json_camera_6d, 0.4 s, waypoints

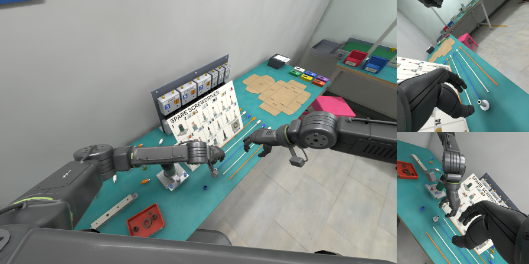R 194 68 512, 0 61 79, -83 -45 34, 31, tips 13 18 105, 20 61 105, 5 61 105, -8 34 56, -18 33 50. L 77 134 644, 2 64 77, -72 54 -43, 36, tips 13 -15 105, 20 -64 105, 5 -64 105, -8 -34 56, -18 -33 50. Base. Head 4 52. Camera 703, 0 -61 -79
{"right": {"position": [0.194, 0.068, 0.512], "rotation": [-0.562, 0.654, -0.507, -0.827, -0.446, 0.343], "gripper": 0.031, "thumb": [0.013, 0.018, 0.105], "index": [0.020, 0.061, 0.105], "middle": [0.005, 0.061, 0.105], "ring": [-0.008, 0.034, 0.056], "little": [-0.018, 0.033, 0.050]}, "left": {"position": [0.077, 0.134, 0.644], "rotation": [0.692, 0.546, -0.473, -0.722, 0.544, -0.427], "gripper": 0.036, "thumb": [0.013, -0.015, 0.105], "index": [0.020, -0.064, 0.105], "middle": [0.005, -0.064, 0.105], "ring": [-0.008, -0.034, 0.056], "little": [-0.018, -0.033, 0.050]}, "base": [0.000, 0.000, 0.000], "head": [0.076, 0.908]}

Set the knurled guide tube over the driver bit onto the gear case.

{"right": {"position": [0.193, 0.068, 0.512], "rotation": [-0.562, 0.654, -0.506, -0.827, -0.443, 0.346], "gripper": 0.031, "thumb": [0.013, 0.018, 0.105], "index": [0.020, 0.061, 0.105], "middle": [0.005, 0.061, 0.105], "ring": [-0.008, 0.034, 0.056], "little": [-0.018, 0.033, 0.050]}, "left": {"position": [0.081, 0.196, 0.720], "rotation": [0.718, 0.551, -0.426, -0.696, 0.568, -0.439], "gripper": 0.037, "thumb": [0.013, -0.015, 0.105], "index": [0.020, -0.063, 0.105], "middle": [0.005, -0.064, 0.105], "ring": [-0.008, -0.034, 0.056], "little": [-0.018, -0.033, 0.051]}, "base": [0.000, 0.000, 0.000], "head": [0.077, 0.907]}
